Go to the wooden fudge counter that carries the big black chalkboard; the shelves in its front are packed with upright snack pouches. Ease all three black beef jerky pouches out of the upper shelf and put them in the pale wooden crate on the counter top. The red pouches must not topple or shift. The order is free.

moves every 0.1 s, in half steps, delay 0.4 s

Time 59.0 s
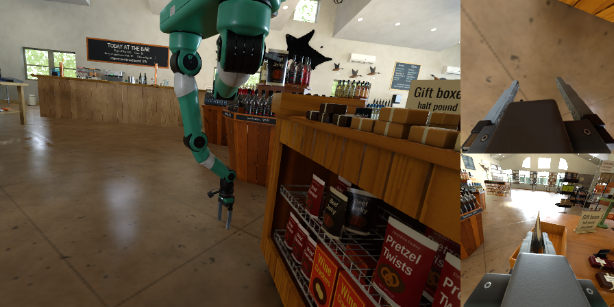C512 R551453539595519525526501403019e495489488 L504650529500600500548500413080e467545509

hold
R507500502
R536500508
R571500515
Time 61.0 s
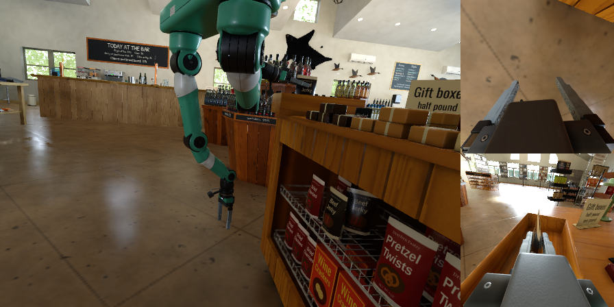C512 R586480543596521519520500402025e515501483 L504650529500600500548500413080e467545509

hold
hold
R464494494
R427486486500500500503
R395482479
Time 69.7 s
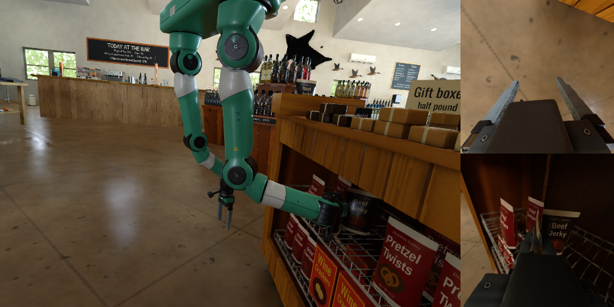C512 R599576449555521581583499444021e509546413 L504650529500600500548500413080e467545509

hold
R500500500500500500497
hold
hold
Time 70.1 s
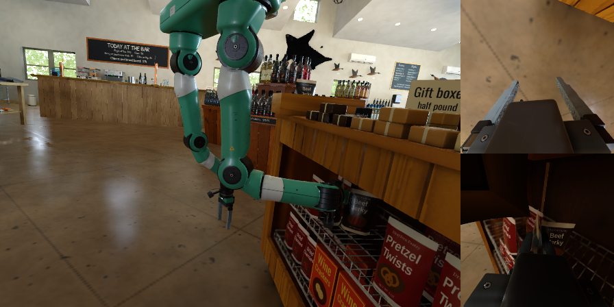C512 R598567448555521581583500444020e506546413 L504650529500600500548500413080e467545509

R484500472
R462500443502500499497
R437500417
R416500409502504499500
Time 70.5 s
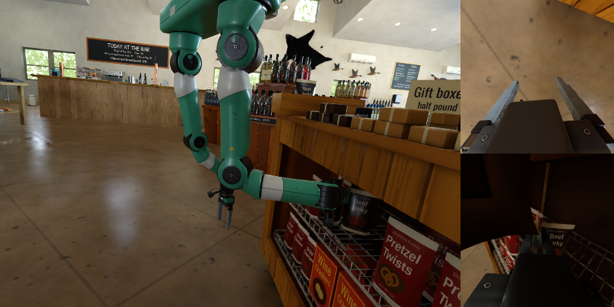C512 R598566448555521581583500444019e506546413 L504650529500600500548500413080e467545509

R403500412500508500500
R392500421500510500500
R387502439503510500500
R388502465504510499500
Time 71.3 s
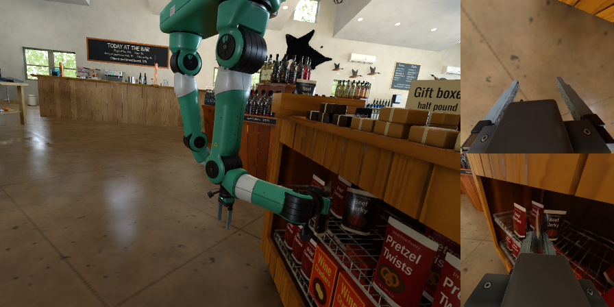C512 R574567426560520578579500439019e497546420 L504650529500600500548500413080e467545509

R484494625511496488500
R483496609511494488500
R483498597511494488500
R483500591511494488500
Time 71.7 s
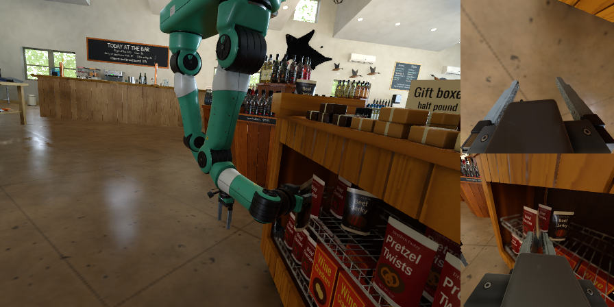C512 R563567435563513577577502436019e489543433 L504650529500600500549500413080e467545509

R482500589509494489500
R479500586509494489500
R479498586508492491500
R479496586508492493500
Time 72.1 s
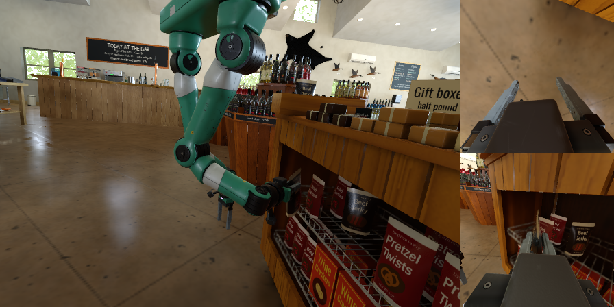C512 R560566458561502579579500439019e470538423 L504650529500600500548500413080e467545509

R478490591507492496500
R473484594509494498500
R469478596507494499500
R467472594506496500500
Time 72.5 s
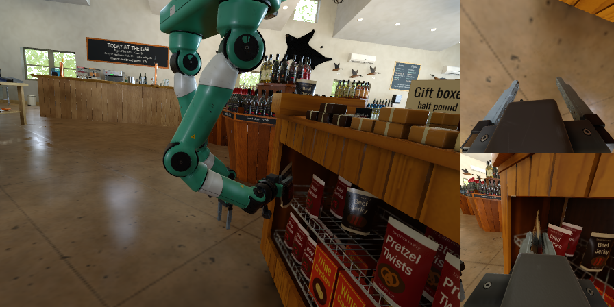C512 R557565471558494581581498442019e471539405 L504650529500600500548500413080e467545509

R469464596504498502500
R469454598504500502500
R468444601503502503500
R470434603503504503500
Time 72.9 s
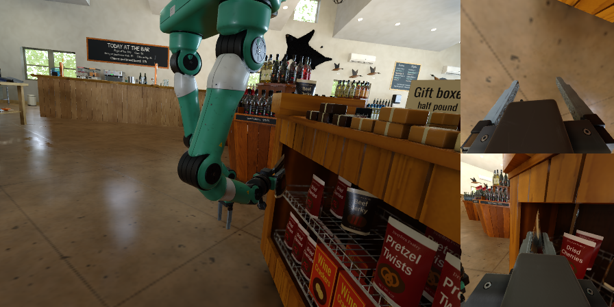C512 R552562489554488583584499445019e489542393 L504650529500600500549500413080e467545509

R474440589501502504500
R483462557
hold
hold
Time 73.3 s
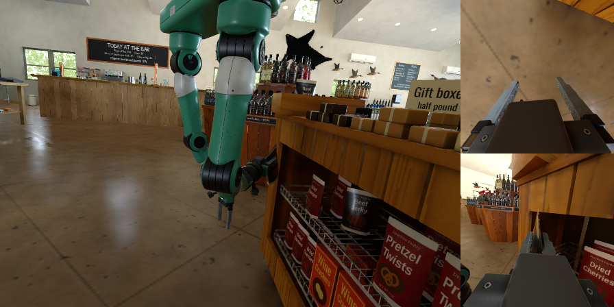C512 R547555504554486583584501445019e498544397 L504650529500600500549500413080e467545509

hold
hold
R492470533500504503500
R484438567498506504500
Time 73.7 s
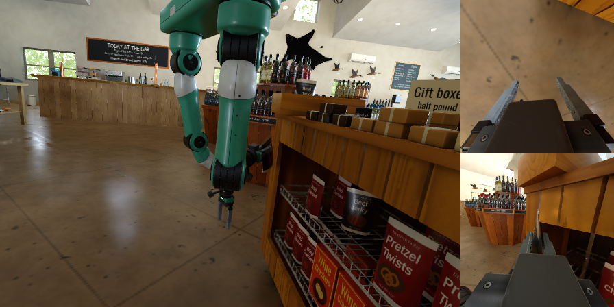C512 R543547516555487582583503445019e501546405 L504650529500600500548500413080e467545509

R476412592497508508500
R474408596494506508500
R476404592492506509500
R478400585492506509500
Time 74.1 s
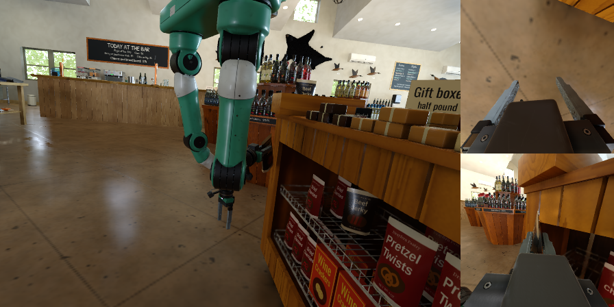C512 R543544518556487582582504444019e502546410 L504650529500600500549500413080e467545509

R481396579492506509500
R484392577492506509500
R488386571492506509500
R490382564492508509500
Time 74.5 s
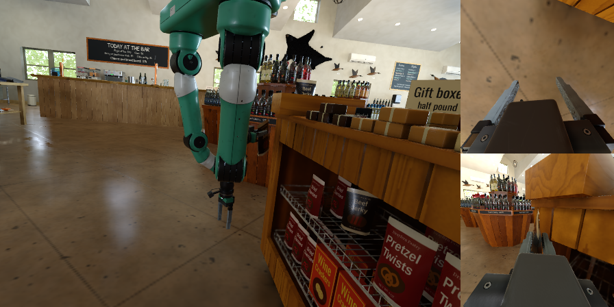C512 R539528535561493579579506440019e502545429 L504650529500600500549500413080e467545509

R494380558495508510500
R500378552495510510500
R505376549497512508500
R508372543497514505500
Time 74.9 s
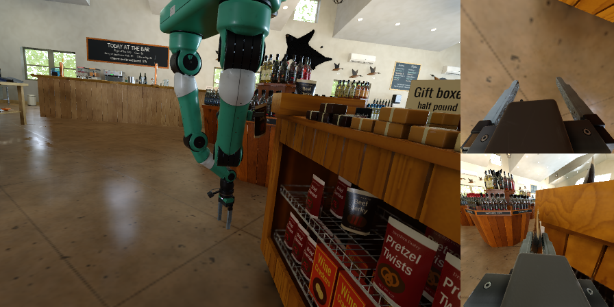C512 R536509548564501577576508436019e499537451 L504650529500600500549500413080e467545509

R514370535498518504500
R519370526498524504500
R529376512498532504500
R533386498495538504500
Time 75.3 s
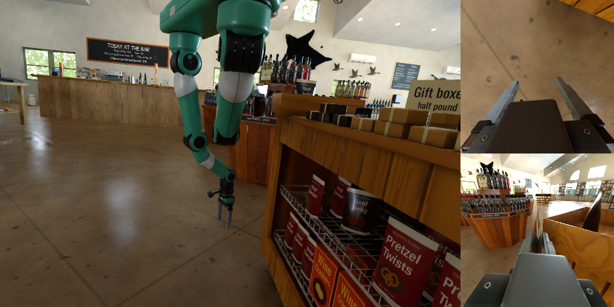C512 R536487558569507572571510431019e496521471 L504650529500600500548500413080e467545509

R534414481491542505500
R532442467488542508500
R530468453485544507500
R532480449485542507500
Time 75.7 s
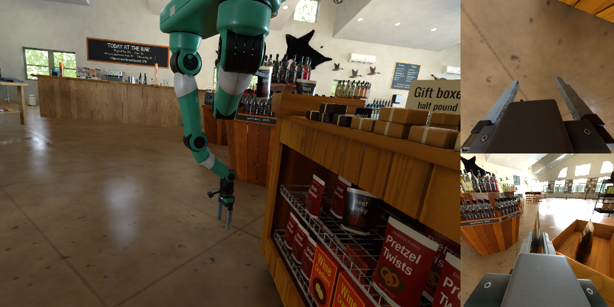C512 R540465562579510560559510420019e494499484 L504650529500600500548500413080e467545509

R542482453485536505500
R547480465490528503500
R538486480494518502500
R519492491
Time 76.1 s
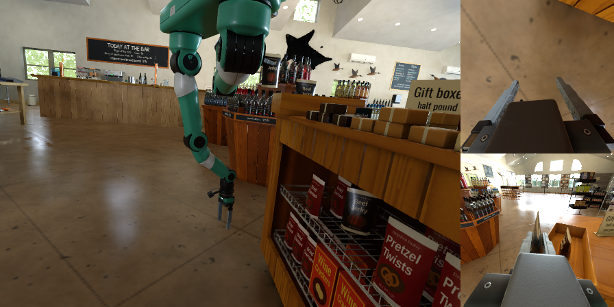C512 R545455557590516540539507408019e493485489 L504650529500600500548500413080e467545509

hold
hold
R500500500
R507500502
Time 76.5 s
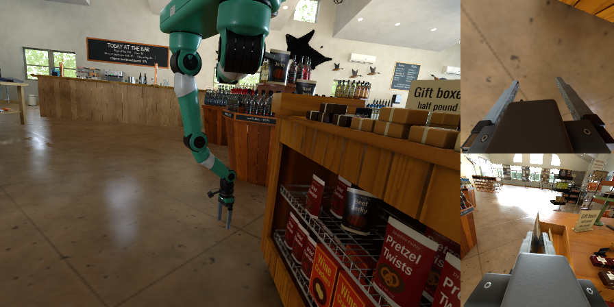C512 R553452550596521520520501402019e496474490 L504650529500600500548500413080e467545509

R538500510
R571502518499500498500
R599512523
R603526522
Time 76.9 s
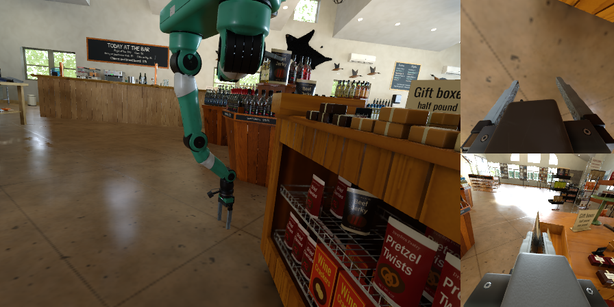C512 R553452550596521520520501402019e496474490 L504650529500600500548500413080e467545509

R581552517
R552572511
R522588507
R508590503
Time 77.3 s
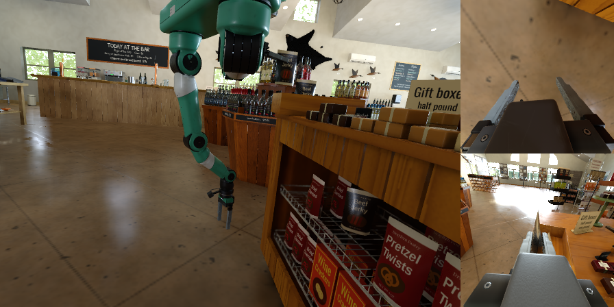C512 R565453553596520519519500402019e505471490 L504650529500600500548500413080e467545509

R503586500
R502580499
R500568500
R500556500500500500525
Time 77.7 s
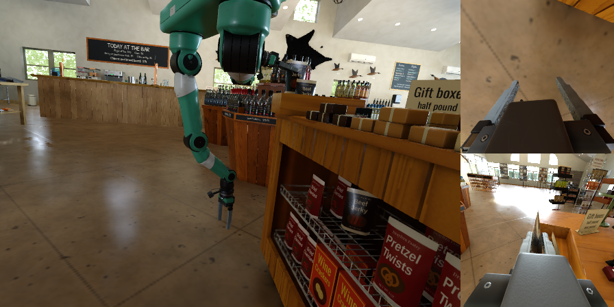C512 R574463555596520519520500402019e509477490 L504650529500600500548500413080e467545509

R500534500
hold
hold
hold
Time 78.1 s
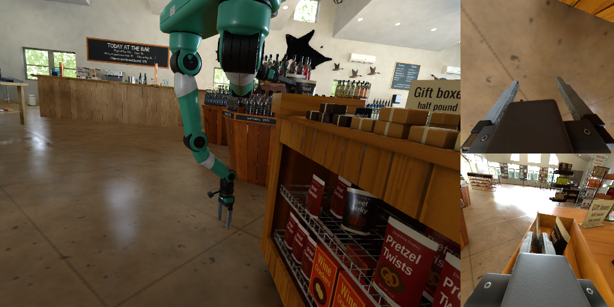C512 R575479555596520519520500402019e509489488 L504650529500600500548500413080e467545509

hold
R465494493
R427486486
R395482479
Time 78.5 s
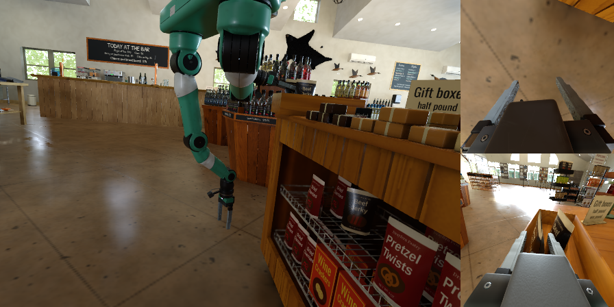C512 R575482555596520519520500402044e509490487 L504650529500600500548500413080e467545509

R389480469498500501511
R408480442498500504500
R434482411498498507519
R462494385498496510500
R477508372499494508507
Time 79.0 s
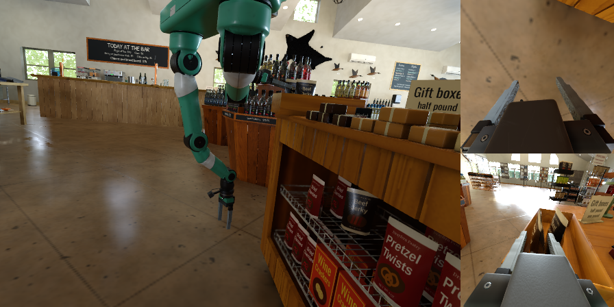C512 R565480553596520520520500402044e503493487 L504650529500600500548500413080e467545509

R484530371500494506500
R488548376500494503507
R490568384501498502500
R492584393501500502503
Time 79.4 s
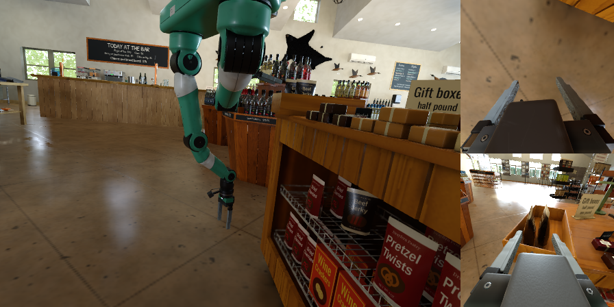C512 R551477538594525522523500403069e495506481 L504650529500600500548500413080e467545509

R496594400502504499500
R498600406
R504604410500508497500
R507606413500508497500
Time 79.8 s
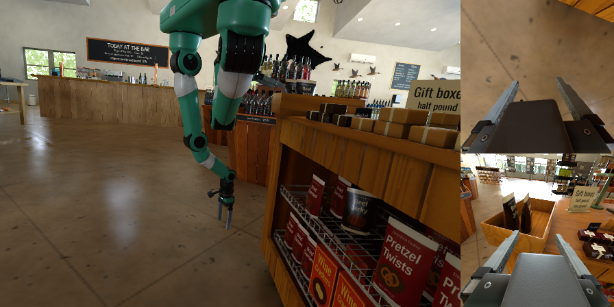C512 R549484519593527527527501404077e494519472 L504650529500600500548500413080e467545509

R509608413500510497500
R511606414500508497500
R513606414497508497500
R513606414497508497500
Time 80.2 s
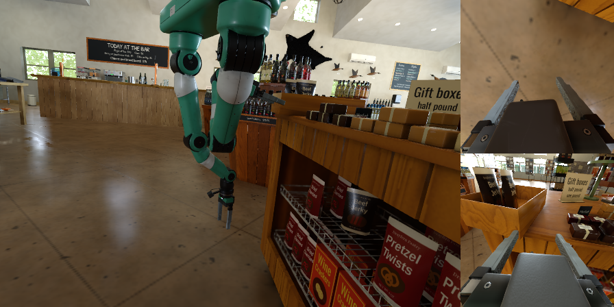C512 R548501502593525526526502404080e495535454 L504650529500600500548500413080e467545509

R515606416499508498500
R516606415499508498500
R519604415499506498500
R521604414499506498500
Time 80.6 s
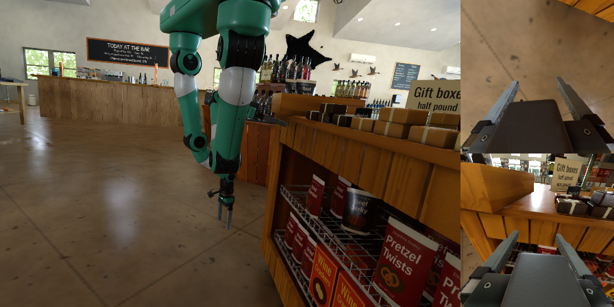C512 R550522485595523521521501402080e500546424 L504650529500600500548500413080e467545509

R525602415
R528602416499504498500
R536600416499504498500
R544598420500504497500
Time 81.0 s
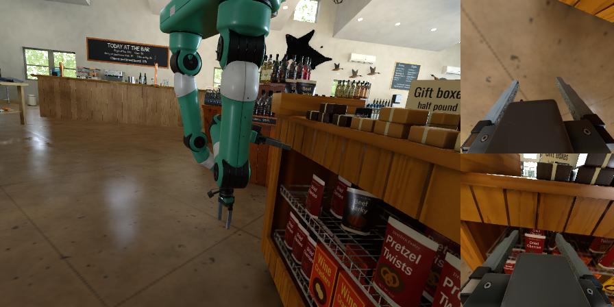C512 R553539472596521517518500402080e504546407 L504650529500600500548500413080e467545509

R564588437
R583576458
R599552483500500503500
R610532503
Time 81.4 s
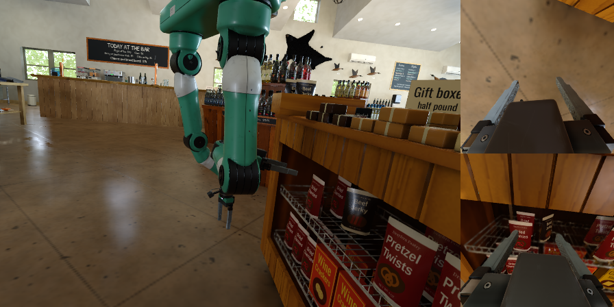C512 R559559455597519515515499401080e506541386 L504650529500600500548500413080e467545509

R622516516
R630510520
R626504518
R611502515
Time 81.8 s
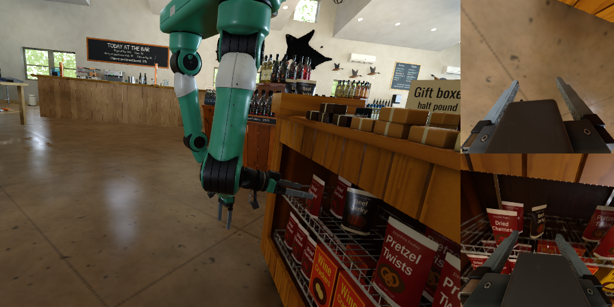C512 R573572448597519514514500401080e490541389 L504650529500600500549500413080e467545509

R574500510
R539498506
hold
hold
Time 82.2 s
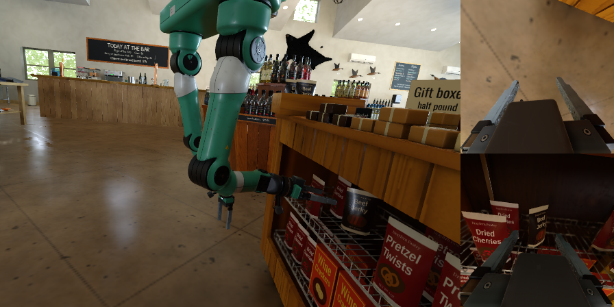C512 R595574451597520514514500401080e492545405 L504650529500600500548500413080e467545509

hold
hold
hold
hold
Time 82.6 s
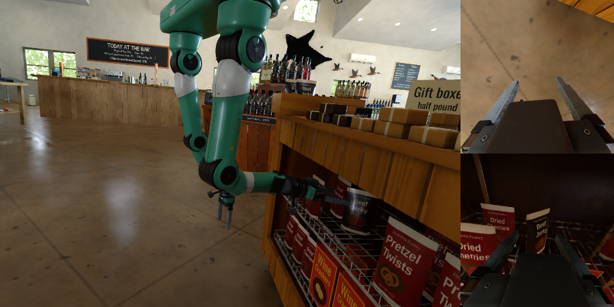C512 R602575452597520514515500401080e494546408 L504650529500600500548500413080e467545509

R501498502
hold
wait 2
R524504503
R549506508
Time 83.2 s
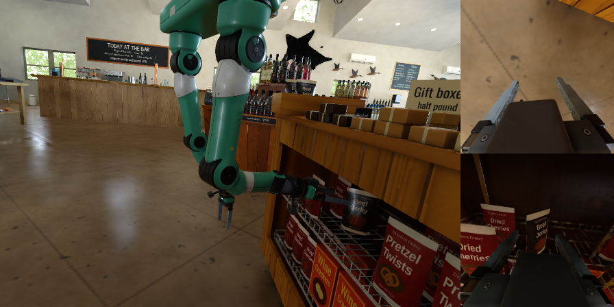C512 R602574452597519514515500401080e495546409 L504650529500600500548500413080e467545509

R567508511500502500500
R569506512
R564506510
R559506507
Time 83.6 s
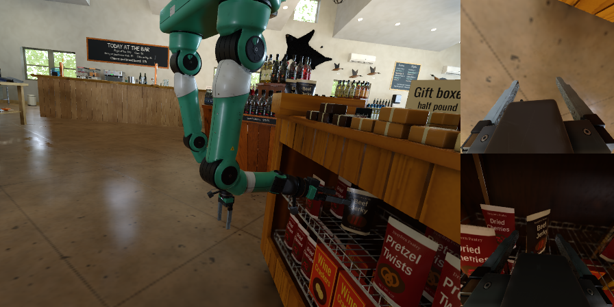C512 R605575453597519514515500401080e497546411 L504650529500600500548500413080e467545509

R556506507
R551506507500500500487
R535504504
R518502500500500500476
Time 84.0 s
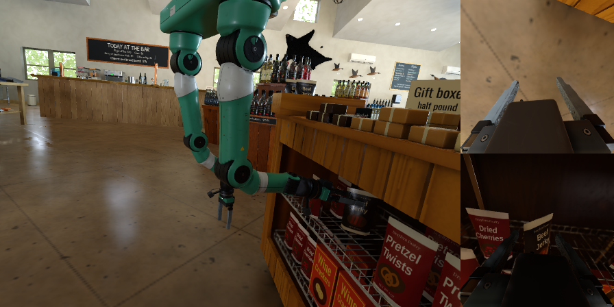C512 R617576455597519514514500401080e507546417 L504650529500600500548500413080e467545509

hold
R500502497501500502487
R500502497
R502500496500500500487
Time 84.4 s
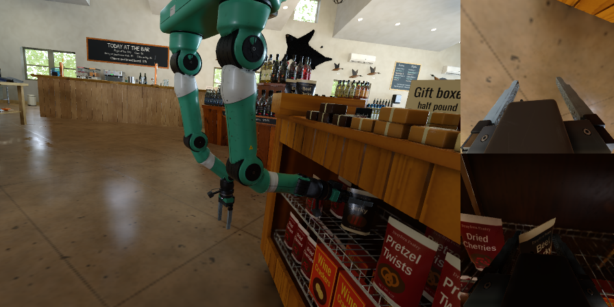C512 R624576455597519513514499401060e512546420 L504650529500600500548500413080e467545509

R502500496
R502500496
hold
hold
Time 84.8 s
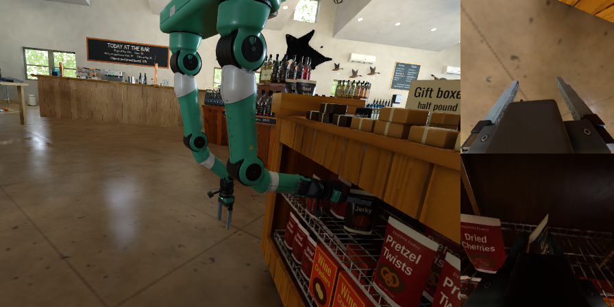C512 R625576455597519514514500401029e513545420 L504650529500600500548500413080e467545509

hold
hold
hold
hold
hold
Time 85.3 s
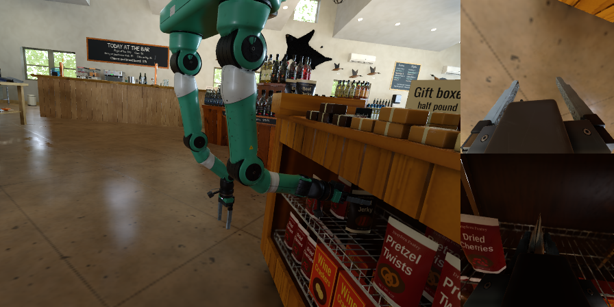C512 R625576454597519514514500401029e513545420 L504650529500600500548500413080e467545509

R499502498
hold
hold
R500500500
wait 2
R500500500500500500497
hold
R500500500
